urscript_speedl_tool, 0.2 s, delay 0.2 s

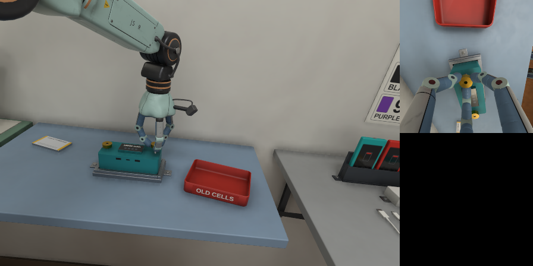R -82 330 585, 0 100 0, -66 0 -75, 19, tips 0 -18 147, 15 8 146, -15 9 146. Camera 1275, 5 44 90, 99 -12 0

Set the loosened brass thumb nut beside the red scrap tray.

speedl(in_tool([0.049, 0.018, -0.017, 0.00, 0.00, 0.99]), a=5)
rq_move(247)
set_thumb([0.000, 0.000, 0.000])
set_index([0.000, 0.000, 0.000])
set_middle([0.000, 0.000, 0.000])
